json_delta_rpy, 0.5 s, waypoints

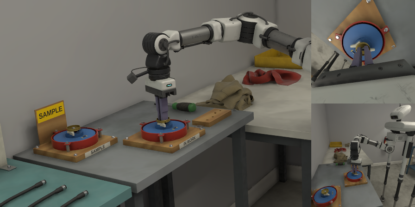R 687 264 76, 0 0 -100, 93 -37 0, 9. Base. Camera -297 1418 526, 64 -73 -26, -77 -64 -9

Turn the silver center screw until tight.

{"arm": {"position": {"x": 0.7, "y": 0.8, "z": 0.0}, "rotation": {"roll": 0.2, "pitch": 0.0, "yaw": -67.9}, "grip": 0.00}, "base": {"forward": -0.1, "left": 0.0, "turn_left": 0.0}}
